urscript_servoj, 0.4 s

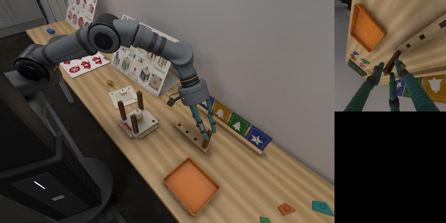R joints 80 32 59 56 -50 53 -36, -261 -666 915, -54 -20 -82, 77 29 -57, 38. Torso joints 730. Base. Camera -571 -370 1490, 60 -25 -76, -36 -93 2
servoj([1.3973, 0.5670, 1.0314, 0.9789, -0.8796, 0.9286, -0.6241])
rq_move(179)
set_torso([0.730])
set_base([0.000, 0.000, 0.0000])

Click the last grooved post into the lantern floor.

servoj([1.3957, 0.5784, 1.0441, 0.9829, -0.8743, 0.8925, -0.6133])
rq_move(254)
set_base([0.000, 0.000, 0.0001])
